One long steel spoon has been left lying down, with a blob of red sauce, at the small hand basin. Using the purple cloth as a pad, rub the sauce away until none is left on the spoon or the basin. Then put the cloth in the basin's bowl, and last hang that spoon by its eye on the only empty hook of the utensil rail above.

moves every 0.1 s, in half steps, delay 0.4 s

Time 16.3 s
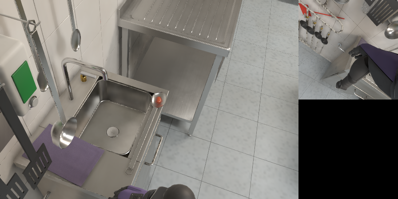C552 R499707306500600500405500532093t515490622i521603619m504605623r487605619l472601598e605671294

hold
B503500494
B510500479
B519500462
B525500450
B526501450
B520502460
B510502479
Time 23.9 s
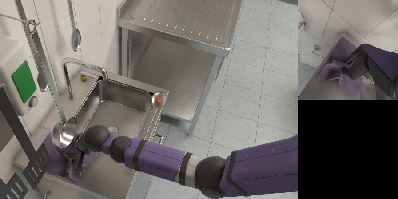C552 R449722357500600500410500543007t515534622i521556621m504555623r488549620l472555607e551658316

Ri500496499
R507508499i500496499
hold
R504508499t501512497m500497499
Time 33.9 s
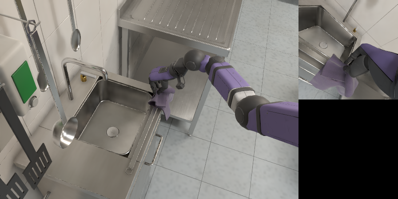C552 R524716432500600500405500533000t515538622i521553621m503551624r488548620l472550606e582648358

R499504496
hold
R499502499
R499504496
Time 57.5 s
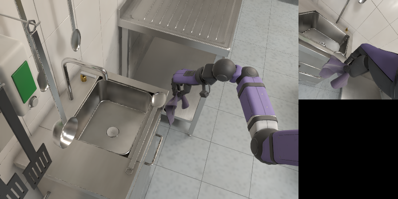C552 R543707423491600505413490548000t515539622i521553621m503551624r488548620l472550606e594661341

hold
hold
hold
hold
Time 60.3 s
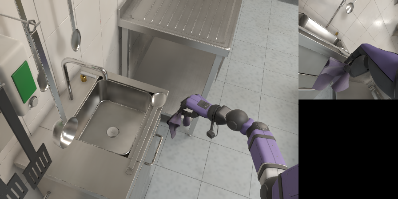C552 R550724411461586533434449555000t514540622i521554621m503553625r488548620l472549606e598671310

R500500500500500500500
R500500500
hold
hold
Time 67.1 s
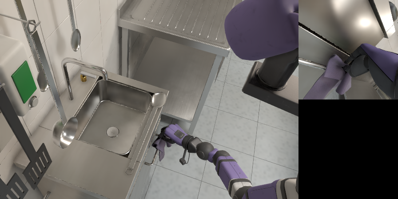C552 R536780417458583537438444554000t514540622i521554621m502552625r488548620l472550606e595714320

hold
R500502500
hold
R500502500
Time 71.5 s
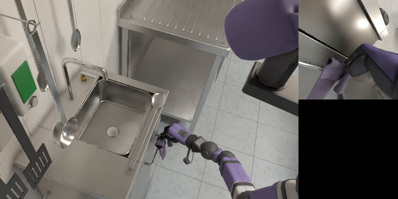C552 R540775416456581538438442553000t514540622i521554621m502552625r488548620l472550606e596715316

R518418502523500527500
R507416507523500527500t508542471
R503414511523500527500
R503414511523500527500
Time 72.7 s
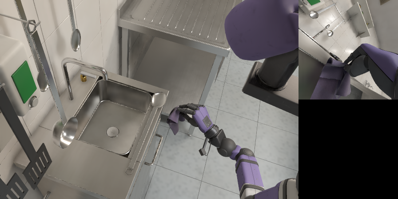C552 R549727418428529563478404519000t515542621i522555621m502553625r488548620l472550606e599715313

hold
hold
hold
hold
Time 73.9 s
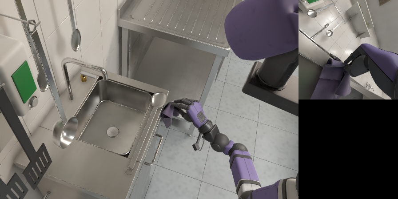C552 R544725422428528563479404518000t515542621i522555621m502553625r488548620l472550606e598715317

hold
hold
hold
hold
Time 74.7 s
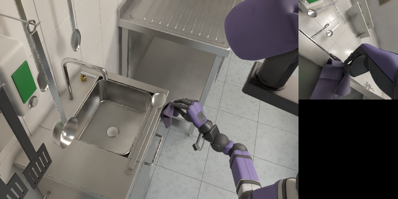C552 R544725422428528563479404518000t515542621i522555621m502553625r488548620l472550606e598715317

R483502505
R477502508
R476502507
R479500507
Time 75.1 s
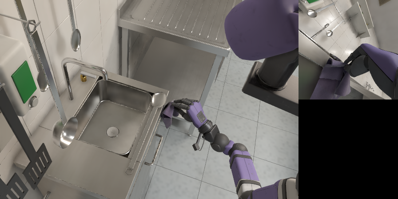C552 R544725422428528563479404518000t515542621i522555621m502553625r488548620l472549606e598715317

R483500505
R490500504
hold
hold
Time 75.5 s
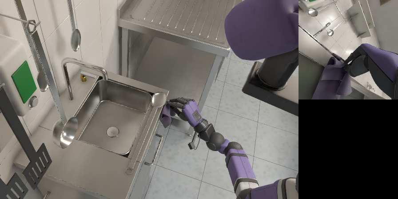C552 R539726423428528563479404518000t515542621i522555621m502553625r488548620l472550606e597714318

hold
hold
hold
hold
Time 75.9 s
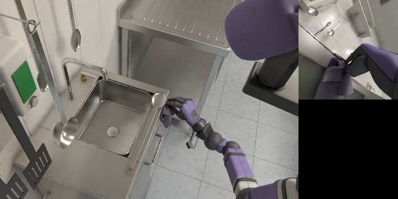C552 R538726424428528563479404518000t515542621i522555621m502553625r488548620l472549606e597714319

hold
hold
hold
hold
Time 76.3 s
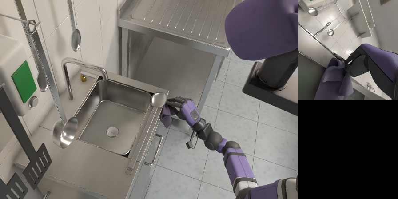C552 R538726424428528563479404518000t515542621i522555621m502553625r488548620l472549606e597714319

hold
hold
hold
hold
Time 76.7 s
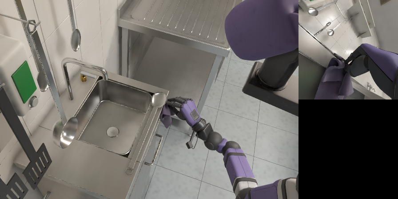C552 R538726424428528563479404518000t515542621i522555621m502553625r488548620l472550606e597714319

hold
hold
R494500500
hold
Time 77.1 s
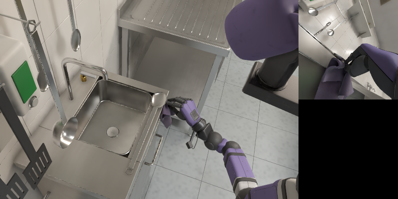C552 R538726424428528563479404518000t515542621i522555621m502553625r488548620l472550606e597714319

R497500500
hold
hold
R496498501
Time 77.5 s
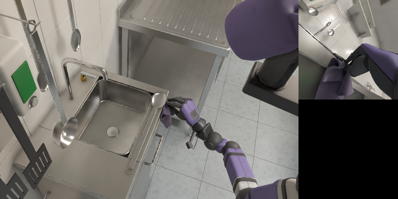C552 R538726424428528563479404518000t514542621i522555621m502553625r488548620l472550606e597714319

R496496501
hold
R497496500
R497498503
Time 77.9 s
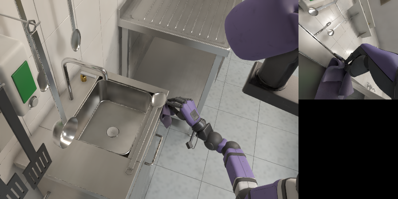C552 R538726424428528563479404518000t514542621i522555621m502553625r488548620l472549606e597714319

R497498506
R498498507
hold
R496500498
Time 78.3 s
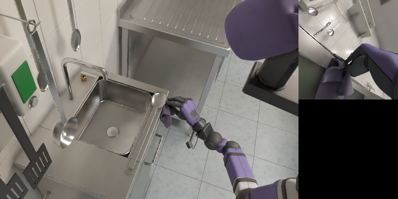C552 R538725424428528563479404518000t514542621i522555621m502553625r488548620l472550606e597714318

R494500494
R493500493
hold
R494500497
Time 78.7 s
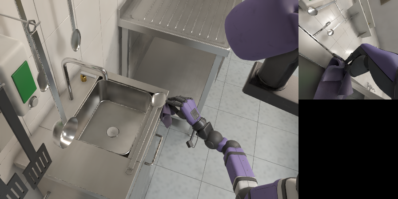C552 R538725425428528563479404518000t515542621i522555621m502553625r488548620l472550606e597714319

hold
hold
hold
hold
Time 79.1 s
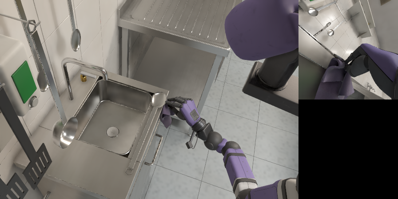C552 R538725424428528563479404518000t514542621i522555621m502553625r488548620l472549606e597714318

hold
R500500500
R510500493
R520502486499500499500
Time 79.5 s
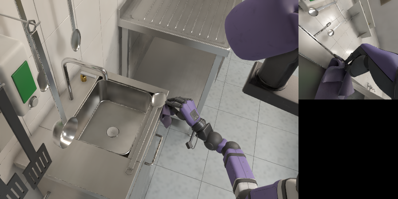C552 R538725423428528563479404518000t514542621i522555621m502553625r488548620l472550606e596714318

R524500485493500493500
R523498486488500487500
R521494488483498480500
R523494486479498476500
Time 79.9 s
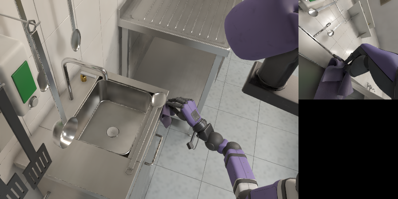C552 R539725422428528563479404518000t515542621i522555621m502553625r488548620l472549606e597715317

R524492488479500476500
R521494488481500477500
R517494492483500483500
R511496495489500488500
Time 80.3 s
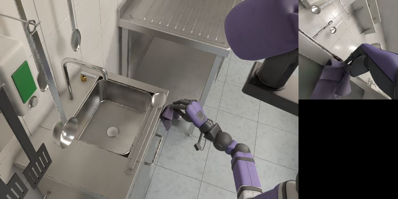C552 R544725419431542559468409528000t515542621i522555621m502553625r488548620l472549606e597716311

R506498497494500494500
hold
hold
hold
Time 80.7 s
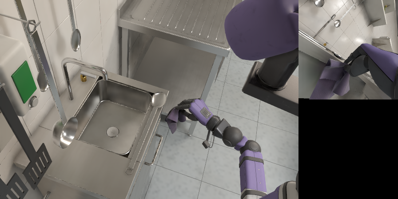C552 R549725417439559553455420539000t515541622i522555621m502553625r488548620l472549606e598716307

hold
hold
hold
hold
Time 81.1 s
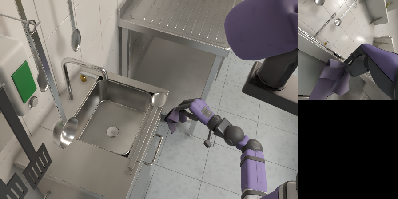C552 R549725417440561552454421540000t515541622i522555621m502553625r488548620l472550606e598716307

hold
hold
hold
hold
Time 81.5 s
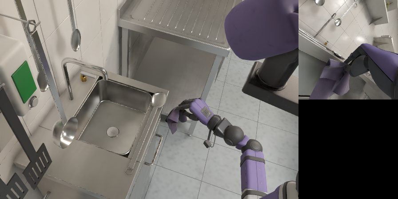C552 R549725417440561552454421540000t515541622i522555621m502553625r488548620l472550606e598716307

hold
hold
hold
hold
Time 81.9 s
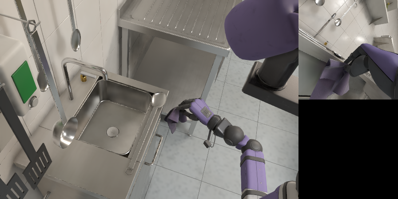C552 R549725417440561552454421540000t515541622i522555621m502553625r488548620l472549606e598716307

hold
hold
hold
hold
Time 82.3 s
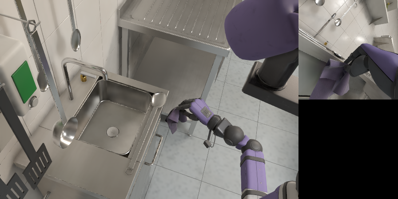C552 R549725417440561552454421540000t515541622i522555621m502553625r488548620l472549606e598716307

hold
hold
hold
hold
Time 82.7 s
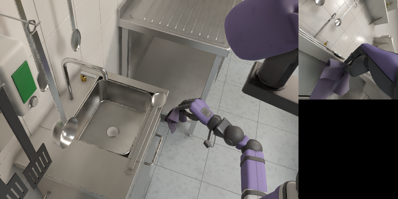C552 R549725417440561552454421540000t515541622i522555621m502553625r488548620l472549606e598716307

hold
hold
hold
R500494500e500494500
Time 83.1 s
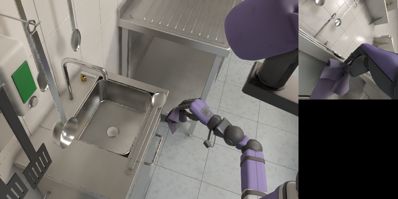C552 R549725417440561552454421540000t515541622i522555621m502553625r488548620l472549606e598716307

R500482500e500482500
R500470500e500468500
R500460500e500460500
R500452500e500458500
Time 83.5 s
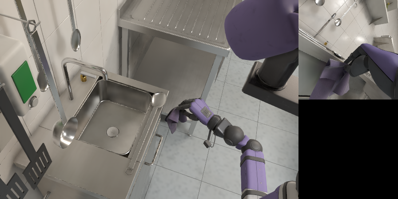C552 R549725417440561552454421540000t515541622i522555621m502553625r488548620l472549606e598716307

R500448500e500458500
R500450500e500458500
R500456500e500458500
R500462500e500458500
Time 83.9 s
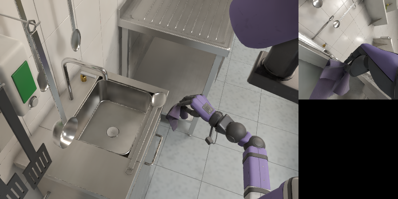C552 R549717417440561552454421540000t515541622i522555621m502553625r488548620l472549606e598710307

R500462500e500458500
R500458500e500458500
R500456500e500458500
R500458500e500458500
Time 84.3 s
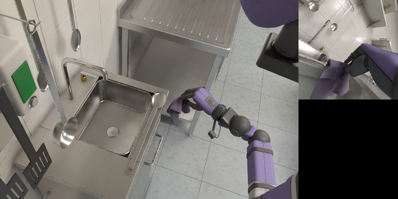C552 R549707417440561552454421540000t515541622i522555621m502553625r488548620l472549606e598701307

R500458500e500458500
R500460500e500458500
R500458500e500458500
R500460500e500458500
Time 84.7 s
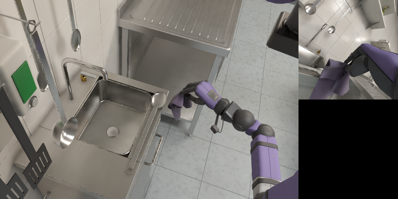C552 R549698417440561552454421540000t515541622i522555621m502553625r488548620l472550606e598692307

R500460500e500458500
R500460500e500458500
R500462500e500458500
R500472500e500460500
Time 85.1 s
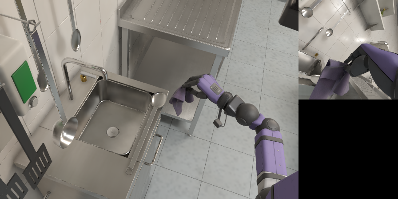C552 R549689417440561552454421540000t515541622i522555621m502553625r488548620l472550606e598683307

R500486500e500476500
hold
hold
hold
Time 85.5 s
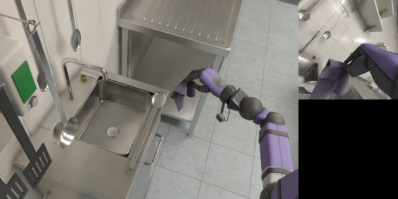C552 R549681417440561552454421540000t515541622i522555621m502553625r488548620l472549606e598674307

hold
hold
hold
R483496500495500491500
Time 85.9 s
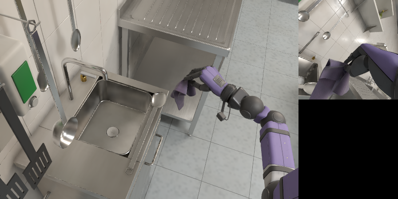C552 R549680417440561552454421540000t515541622i522555621m502553625r488548620l472550606e598671307

R466494499488502484500
R449492499482502478500
R441492496479502476500
R431492497477502473500
